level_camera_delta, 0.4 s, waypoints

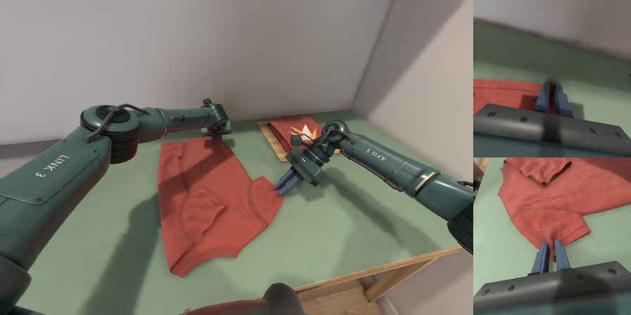R 129 422 375, -63 75 -22, -34 -1 94, 13. L -86 422 668, -12 73 67, 98 -1 19, 12. Base. Head 11 39. Camera 440, 0 63 78, 100 0 0

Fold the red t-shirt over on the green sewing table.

R496503499500499499493 L497502499500500500495 B500500500
